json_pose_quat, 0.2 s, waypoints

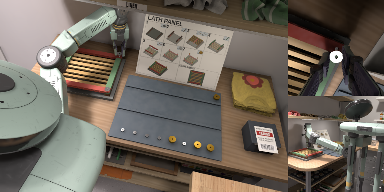R 824 16 893, 0 0 -100, 49 -87 0, 22. Base. Camera -45 -306 1682, 62 12 -77, 28 -96 8
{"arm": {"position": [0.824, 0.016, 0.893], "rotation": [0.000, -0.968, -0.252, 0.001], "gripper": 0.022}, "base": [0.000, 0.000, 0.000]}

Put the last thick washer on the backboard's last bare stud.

{"arm": {"position": [0.830, 0.019, 0.891], "rotation": [0.000, -0.968, -0.252, 0.000], "gripper": 0.013}}
